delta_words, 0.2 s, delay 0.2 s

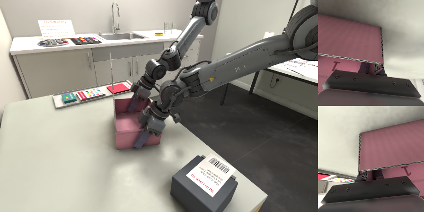R -115 416 673, -53 84 -14, 25 0 -97, 14. L -58 417 456, -50 85 -13, 25 0 -97, 13. Base. Camera 441, 2 51 86, 100 -4 0

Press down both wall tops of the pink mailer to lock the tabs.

R left 2 down 11 away 1 tipnear 1 tipleft 2 open 11 L left 1 down 10 near 4 tipnear 1 tipleft 5 open 12 B500500500
